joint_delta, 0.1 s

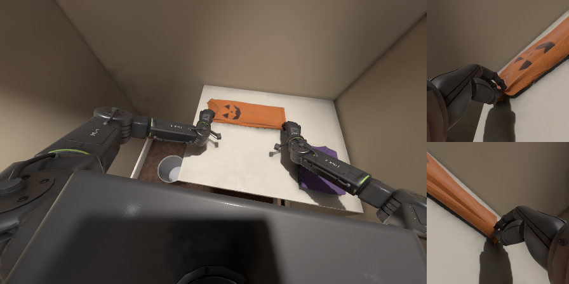R joints 32 53 -73 91 -37 -39 109, 560 -277 20, 52 0 -86, 86 0 52, 0, tips 13 43 101, 17 53 106, 2 49 105, -11 43 103, -24 45 92. L joints 55 31 -105 90 -21 -65 113, 563 102 23, 50 0 -86, -86 0 -50, 0, tips 13 -41 101, 24 -45 104, 5 -49 105, -11 -43 102, -23 -45 91. Torso joints 810. Base. Camera 116 10 640, 44 8 -89, 17 -99 0

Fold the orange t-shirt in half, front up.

Rt501491502i500496498m502502500r501507499l500507500 L500500500500499500500501t500508501i493496501m499497500r500492500l499493501
